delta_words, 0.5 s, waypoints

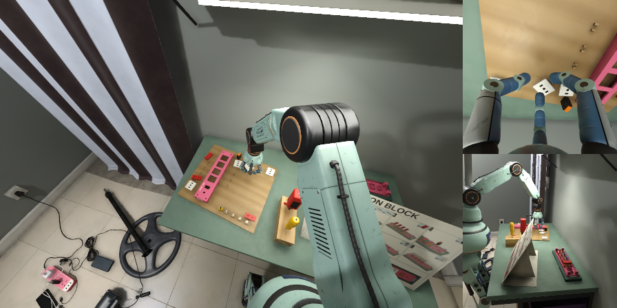R 100 720 453, 0 100 2, -73 -1 68, 37, tips 0 -26 147, 23 13 146, -23 13 147. Base. Camera 803, 0 79 61, 100 0 0

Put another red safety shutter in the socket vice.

R left 201 down 1 near 10 ccw 23 open 1t500500500i500500500m500500500 B500500500
